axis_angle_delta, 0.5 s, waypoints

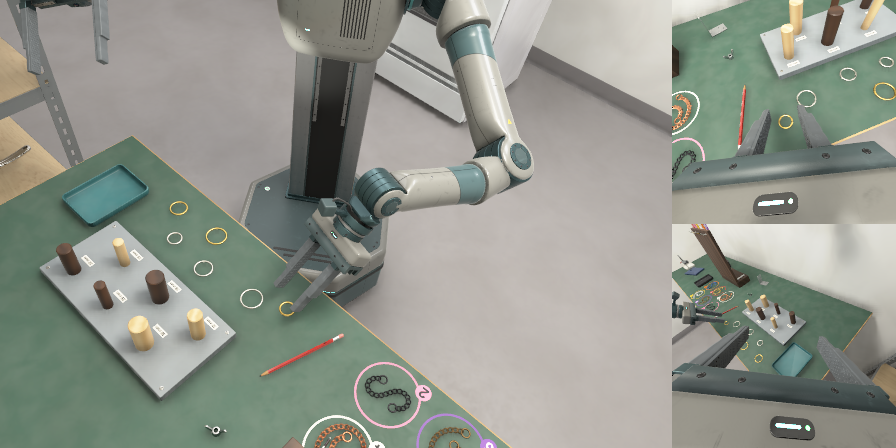R 491 -462 301, 77 25 -58, 8 -95 -30, 128. L 749 10 54, 44 -51 -74, -75 -66 0, 50. Camera 1278 70 923, -64 0 -77, -13 99 11

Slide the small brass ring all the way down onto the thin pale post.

right position: 0.0 0.0 0.0; rotation: -0.76 -0.65 0.00 0.1
left position: 0.4 -0.3 -3.7
